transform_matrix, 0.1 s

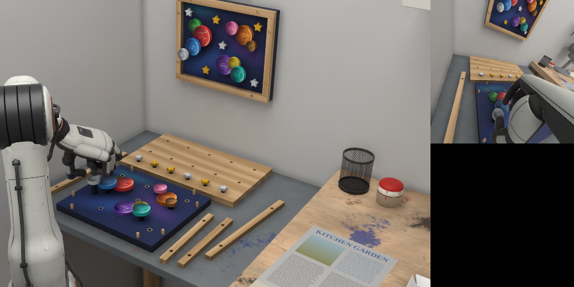R 507 303 82, 16 14 -98, 80 -59 5, 19, tips 25 38 155, 24 96 156, 8 62 105, -14 57 93, -30 55 84. Base. Camera -470 -688 886, 75 47 -46, 55 -84 3
matrix: 0.571 0.805 0.160 0.507 0.794 -0.592 0.140 0.303 0.207 0.047 -0.977 0.082; gripper: 0.019; thumb: 0.025 0.038 0.155; index: 0.024 0.096 0.156; middle: 0.008 0.062 0.105; ring: -0.014 0.057 0.093; little: -0.030 0.055 0.084
base: 0.000 0.000 0.000

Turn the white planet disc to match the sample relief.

matrix: 0.457 0.880 0.130 0.507 0.870 -0.473 0.142 0.302 0.187 0.048 -0.981 0.082; gripper: 0.020; thumb: 0.024 0.037 0.155; index: 0.024 0.095 0.156; ring: -0.014 0.058 0.093; little: -0.030 0.056 0.084
